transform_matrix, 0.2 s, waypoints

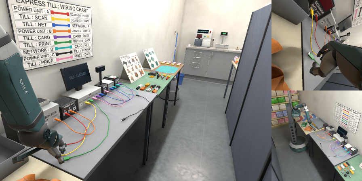R 418 -447 841, -16 -30 -94, 89 -45 -1, 13, tips 17 27 106, 17 67 107, 6 43 74. Base. Camera -136 -241 1343, 63 -69 -36, -73 -68 5
matrix: 0.422 0.893 -0.156 0.418 0.843 -0.449 -0.296 -0.447 -0.335 -0.006 -0.942 0.841; gripper: 0.013; thumb: 0.017 0.027 0.106; index: 0.017 0.067 0.107; middle: 0.006 0.043 0.074
base: 0.000 0.000 0.000

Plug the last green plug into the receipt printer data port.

matrix: 0.422 0.893 -0.155 0.418 0.843 -0.450 -0.296 -0.447 -0.334 -0.006 -0.943 0.841; index: 0.018 0.067 0.107
base: 0.013 0.000 0.000
